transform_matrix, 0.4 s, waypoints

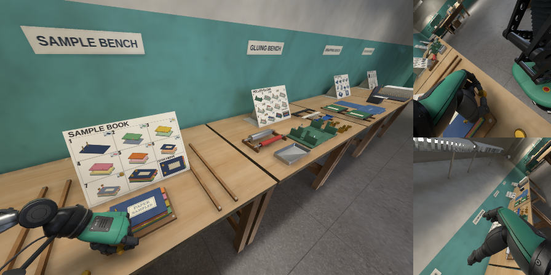R 202 -319 1459, 90 44 8, 41 -89 20, 96, tips 15 -12 123, 21 106 124, 4 106 125, -13 107 122, -28 104 102. L 327 204 862, 1 -1 -100, -7 100 -1, 6, tips 18 -31 106, 18 -61 108, 6 -45 63, -10 -42 56, -22 -42 51. Base. Camera 140 -9 1335, 84 -9 -53, -10 -100 1
right matrix: -0.157 0.414 0.896 0.202 0.144 -0.888 0.436 -0.319 0.977 0.197 0.079 1.459; gripper: 0.096; thumb: 0.015 -0.012 0.123; index: 0.021 0.106 0.124; middle: 0.004 0.106 0.125; ring: -0.013 0.107 0.122; little: -0.028 0.104 0.102
left matrix: -0.998 -0.068 0.014 0.327 -0.068 0.998 -0.007 0.204 -0.013 -0.008 -1.000 0.862; gripper: 0.006; thumb: 0.018 -0.031 0.106; index: 0.018 -0.061 0.108; middle: 0.006 -0.045 0.063; ring: -0.010 -0.042 0.056; little: -0.022 -0.042 0.051
base: 0.000 0.000 0.000

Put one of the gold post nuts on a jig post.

right matrix: -0.157 0.414 0.897 0.202 0.144 -0.888 0.436 -0.319 0.977 0.197 0.079 1.459
left matrix: -0.983 -0.181 0.008 0.373 -0.181 0.983 -0.006 0.230 -0.007 -0.007 -1.000 0.899; gripper: 0.000; thumb: 0.018 -0.036 0.104; index: 0.019 -0.054 0.105; ring: -0.011 -0.042 0.056; little: -0.021 -0.042 0.051
